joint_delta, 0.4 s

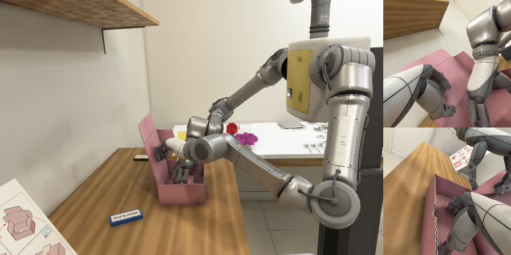R joints 45 30 -70 109 36 -56 28, 537 53 18, -1 3 -100, 52 85 2, 88, tips 10 -2 133, 25 102 135, 6 101 135, -11 102 131. L joints 14 34 -29 121 37 -37 2, 608 105 133, 42 -42 -80, -56 57 -60, 42, tips 14 -22 134, 25 -79 135, 6 -80 135, -11 -77 131. Torso joints 794. Base. Camera 526 1009 489, -1 -97 -25, -100 2 -5

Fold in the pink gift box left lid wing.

R493499499492498512496485t501510502i500500500m500505501r500501500 L494595491566579479498499t500500500i500500500m500500500r500495501 B500500500
